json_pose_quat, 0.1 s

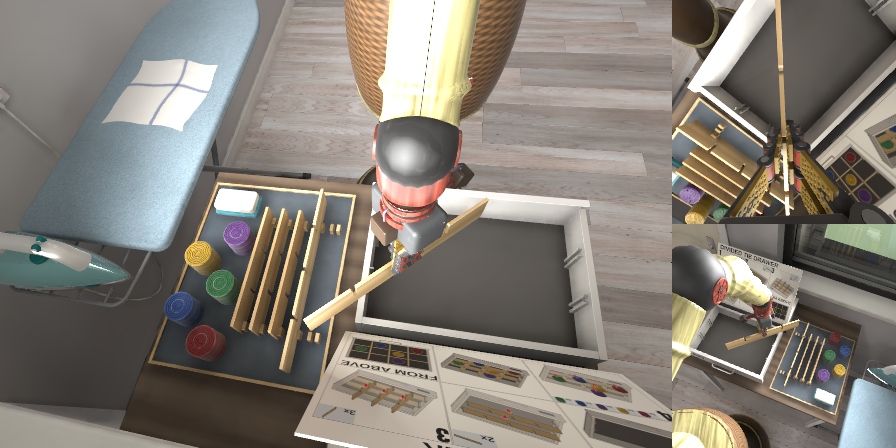R 548 -235 160, 0 -1 -100, 94 35 -1, 5. Camera 773 -332 728, -49 1 -87, 22 97 -11
{"arm": {"position": [0.548, -0.235, 0.160], "rotation": [0.001, 0.572, 0.820, -0.004], "gripper": 0.005}}

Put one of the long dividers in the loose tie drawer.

{"arm": {"position": [0.557, -0.207, 0.161], "rotation": [-0.001, 0.638, 0.770, -0.005], "gripper": 0.000}}
